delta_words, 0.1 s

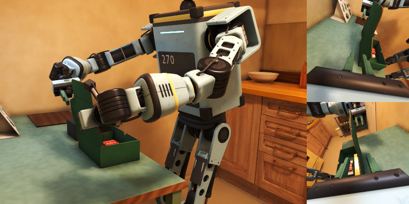R -299 205 1071, 52 43 -74, -84 9 -53, 49. L -180 227 813, -43 43 79, 85 -10 52, 22. Base. Camera 1205, 0 19 98, 100 -2 0

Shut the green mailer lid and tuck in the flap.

R right 7 down 5 near 10 close 15 L right 0 tipaway 0 B500500500
